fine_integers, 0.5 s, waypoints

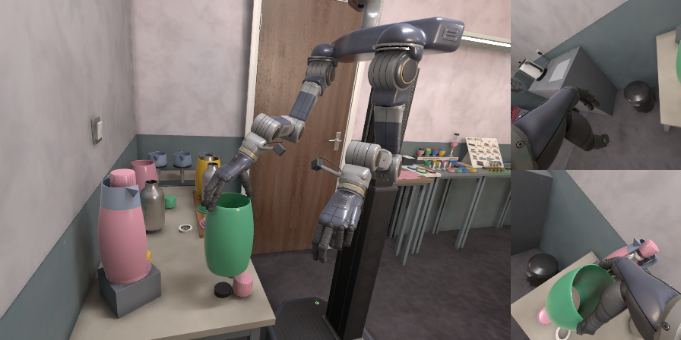R 528 207 319, 0 0 -100, 94 34 0, 96, tips 15 -18 120, 21 110 122, 4 110 123, -13 105 122, -28 102 103. L 340 421 290, -1 0 -100, -78 -63 1, 58, tips 15 -10 124, 24 -84 125, 6 -84 125, -10 -40 66, -21 -39 59. Base. Camera 673 904 635, -28 -92 -29, -96 27 8
52753,20706,31850,18077,25675,-25,9600,1515,-1765,12018,2089,11044,12218,408,11023,12309,-1282,10456,12155,-2838,10239,10336,34035,42100,28983,28285,-13542,-88,5842,1476,-1019,12433,2388,-8358,12532,620,-8365,12490,-966,-4036,6572,-2111,-3892,5949,0,0,0

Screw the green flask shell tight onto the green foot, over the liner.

52285,14816,37928,18298,25505,2,9600,1115,-665,12218,1968,9758,12627,453,10297,12430,-1240,9784,12305,-2837,10266,10372,33853,42077,29031,28285,-13545,-74,5889,1461,-1021,12435,2384,-8330,12532,616,-8432,12491,-971,-4053,6575,-2084,-3891,5950,38,0,-1
